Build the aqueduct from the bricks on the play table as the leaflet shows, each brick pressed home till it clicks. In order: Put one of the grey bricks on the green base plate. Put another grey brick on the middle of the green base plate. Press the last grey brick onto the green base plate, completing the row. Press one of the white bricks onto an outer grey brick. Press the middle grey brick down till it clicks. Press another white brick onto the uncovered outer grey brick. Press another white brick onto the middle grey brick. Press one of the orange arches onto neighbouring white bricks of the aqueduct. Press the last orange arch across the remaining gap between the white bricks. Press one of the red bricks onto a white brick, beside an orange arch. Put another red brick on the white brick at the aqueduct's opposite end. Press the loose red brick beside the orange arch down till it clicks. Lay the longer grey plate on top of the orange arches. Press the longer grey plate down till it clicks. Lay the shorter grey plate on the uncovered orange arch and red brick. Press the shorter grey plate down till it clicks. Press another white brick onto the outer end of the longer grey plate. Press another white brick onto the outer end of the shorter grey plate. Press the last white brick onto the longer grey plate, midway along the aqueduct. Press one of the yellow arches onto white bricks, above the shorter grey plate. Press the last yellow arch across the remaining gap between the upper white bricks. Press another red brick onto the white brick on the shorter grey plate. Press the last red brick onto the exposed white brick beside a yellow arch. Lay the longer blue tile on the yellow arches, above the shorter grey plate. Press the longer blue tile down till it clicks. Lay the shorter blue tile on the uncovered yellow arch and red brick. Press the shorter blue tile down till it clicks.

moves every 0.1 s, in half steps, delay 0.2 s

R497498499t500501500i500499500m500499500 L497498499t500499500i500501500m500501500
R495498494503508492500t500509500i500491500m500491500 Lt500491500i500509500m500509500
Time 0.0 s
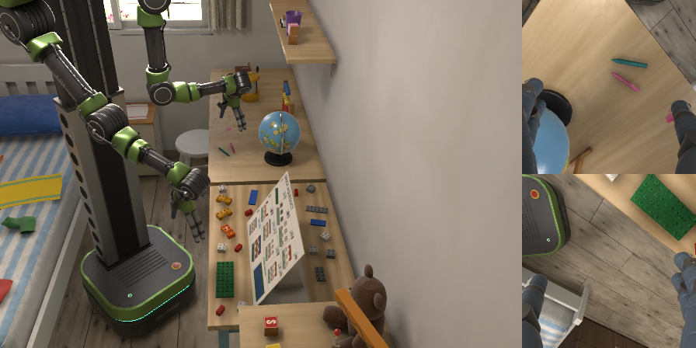C537 R443772540500600500569500428126t500425646i512574647m488574647e383688567 L475772715500600500431500572126t500575645i512426647m488426647e405712673

R490496485508520480500t500512500i500488500m500488500 Lt500488500i500512500m500512500
R478488471512536462500t500511500i500489500m500489500 L496498500t500489500i500511500m500511500
R465474457514552444500t500510499i500490499m500490499 L494496501t500489500i500511500m500511500
R445450445513562428500t500511500i500489500m500489500 Lt500489500i500511500m500511500
R424426440507566422500t500511500i500489500m500489500 Lt500489500i500511500m500511500
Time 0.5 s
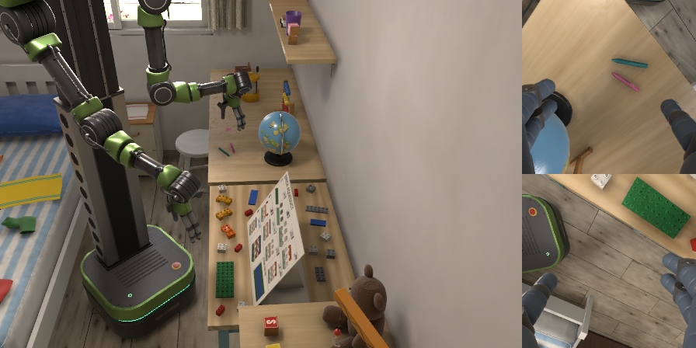C537 R442771537512599503559495420106t500438646i512561647m488561647e377692567 L475773715500600500431500572107t500563646i512439647m488439647e405712673

R408402439501562423500t500512500i500488500m500488500 L496496500t500489500i500511500m500511500
R401390443494554431500t500511500i500489500m500489500 L496496502t500489500i500511500m500511500
R399382448491546442500t500511500i500489500m500489500 Lt500489500i500511500m500511500
R399382452486540451500t500511500i500488500m500488500 L498498501t500489500i500511500m500511500
R400380454485536458500t500512500i500488500m500488500 L498498501t500489500i500512500m500512500
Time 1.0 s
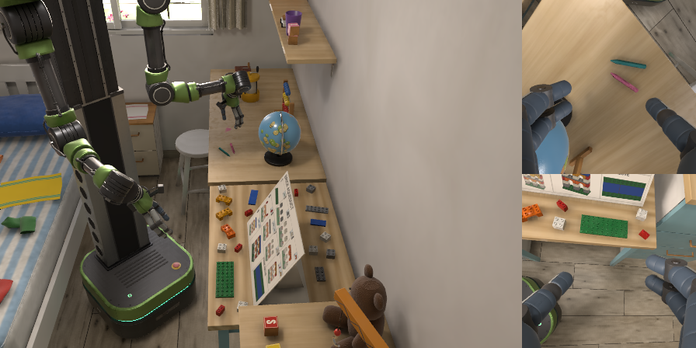C537 R427754524559580491514479403072t500455646i512544647m488544647e345708578 L474772715500600500431500572073t500546646i512455647m488455647e405712673

R401380456484532463500t500504499i500497499m500497499 Lt500499500i500501500m500501500
R401380456484528468500t500514497i500490498m500490498 Lt500490498i500507499m500507499
R400380457483526471500t500504499i500497499m500497499 L496498500t500495500i500505500m500505500
R400380457482526473500t500512498i500490499m500490499 Lt500491498i500507499m500507499
R400380457481526476500t500498501i500501501m500501501 L496496500t500483495i500515497m500515497
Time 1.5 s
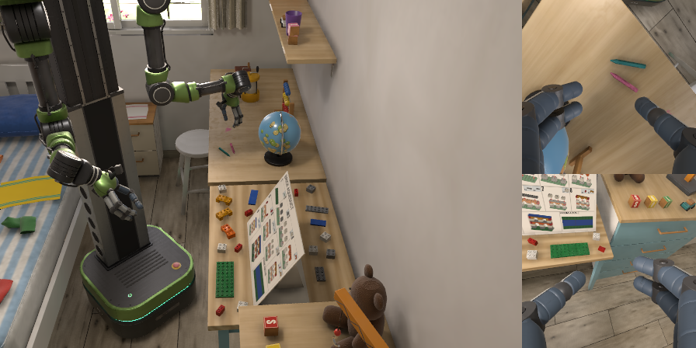C537 R407730515574559468484469406044t500470644i512531646m488531646e331712592 L474772715500600500431500572050t500533645i512466647m488466647e405712673

R401380456482524478500t500497501i500501501m500501501 Lt500501500i500501500m500501500
R401382456480524479500 Li500497501m500497501
R402382453481524480500t500497501 L496498502t500509503
R402382453479526481500
R402382453478526482500 L496498502
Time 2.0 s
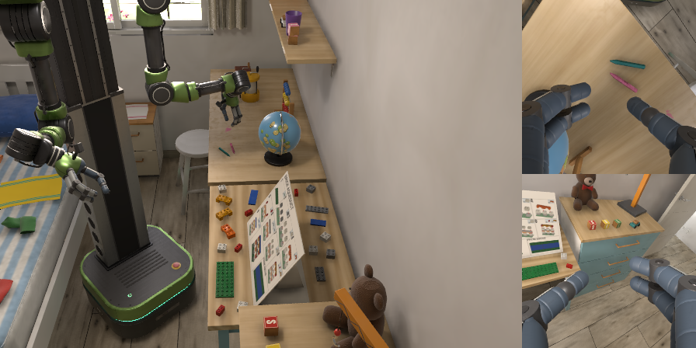C537 R389707506575543450464463414042t500470645i512529646m488529646e328712596 L473771715500600500431500572037t500527644i512473646m488473646e404712673

R402382453478526484500 L496498502
R403382455477526485500
R403380455478526487500 L496498502
R403382455476528488500
R404382457475528490500 L496496502
